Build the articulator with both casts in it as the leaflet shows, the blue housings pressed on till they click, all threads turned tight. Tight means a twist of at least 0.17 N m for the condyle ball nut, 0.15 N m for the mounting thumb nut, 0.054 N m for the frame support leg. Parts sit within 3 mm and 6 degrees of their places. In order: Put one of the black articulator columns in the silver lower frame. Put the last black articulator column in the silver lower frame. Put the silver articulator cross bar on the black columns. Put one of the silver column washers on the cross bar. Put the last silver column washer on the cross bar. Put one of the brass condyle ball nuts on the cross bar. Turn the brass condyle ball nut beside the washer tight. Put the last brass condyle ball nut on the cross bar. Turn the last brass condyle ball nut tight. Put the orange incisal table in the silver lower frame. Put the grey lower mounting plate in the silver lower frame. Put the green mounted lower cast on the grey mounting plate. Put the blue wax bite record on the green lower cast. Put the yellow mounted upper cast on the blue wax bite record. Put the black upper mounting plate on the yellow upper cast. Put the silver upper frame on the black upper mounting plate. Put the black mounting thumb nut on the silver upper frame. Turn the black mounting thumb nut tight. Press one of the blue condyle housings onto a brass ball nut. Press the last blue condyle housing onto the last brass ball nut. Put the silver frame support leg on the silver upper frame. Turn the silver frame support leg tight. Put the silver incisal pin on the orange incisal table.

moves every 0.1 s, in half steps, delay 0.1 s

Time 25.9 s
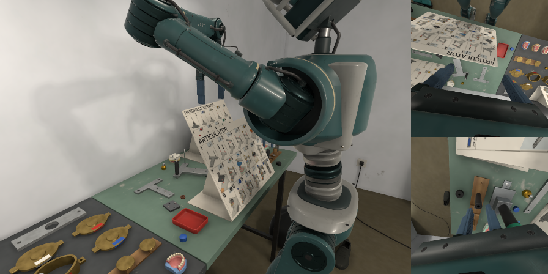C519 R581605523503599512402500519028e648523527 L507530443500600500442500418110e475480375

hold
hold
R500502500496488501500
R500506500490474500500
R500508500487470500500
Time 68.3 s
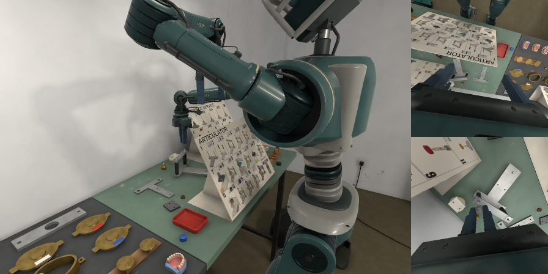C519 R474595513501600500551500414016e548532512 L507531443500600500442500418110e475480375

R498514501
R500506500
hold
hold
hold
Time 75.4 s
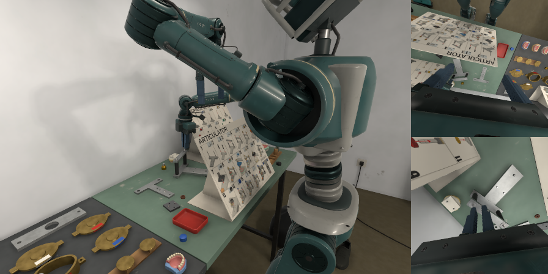C519 R477598508493600500561505421007e555534518 L507530443500600500442500418110e475480375

R554512423493454526500
R540512442492466519500
R522510464494478512500
R509504485
hold
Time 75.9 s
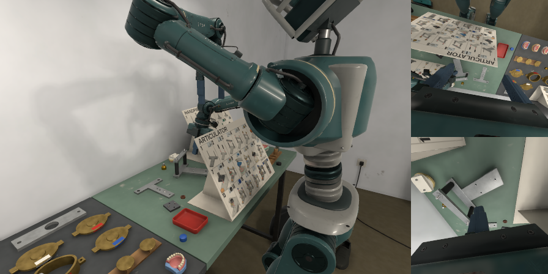C519 R489600492474596490582517445000e570539528 L507530443500600500442500418110e475480375

R500500500
hold
B502498500
B507491500
B515483501
B521476501
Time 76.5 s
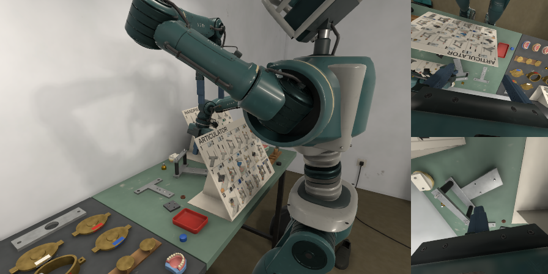C519 R489600493474596490582517446000e570539530 L507530444500600501442501418110e475480377

B524473501
B524474501
B520478501
B513485500
B506493500
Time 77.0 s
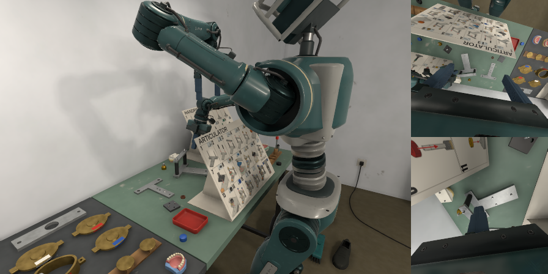C519 R486600512474596489583516446000e568539550 L504531464500600500443500418110e473480396

hold
hold
hold
hold
hold
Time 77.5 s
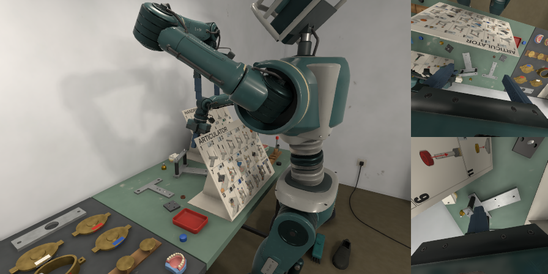C519 R486600513474596489583517446000e568539550 L504530465500600500443500418110e473480397

hold
R510502477495482509500 L487516510501500502460
R523506451488464520500 L472534522501500502460
R535516429480446526500 L456552535501500502460
R541526416476438527500 L444566542502500503460
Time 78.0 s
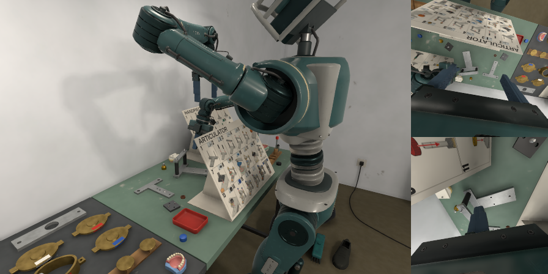C519 R488601508469593481588521457000e571541552 L501534467500600501443500418096e472482398

R528536439481456521500 L438576547504500505460e487536528
R513538469489478509500 L435580550504500505460e489536532
R504524489494492502500 L435580550504500505500
R500508497498498501500 L436580548504500505500
L438582547502500506500
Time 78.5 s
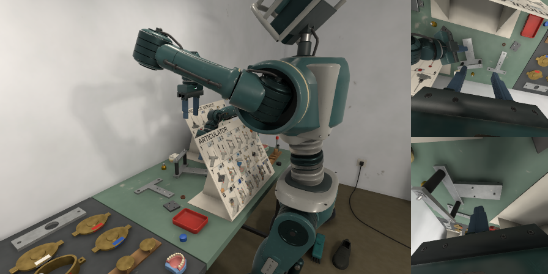C519 R494609495465584458594531484000e578549552 L484554481497600503443501418051e468493406

L439582549502500506500
L439582549504500505500
L441582547504500505500
L441584547504500505500
L442586546504500505500
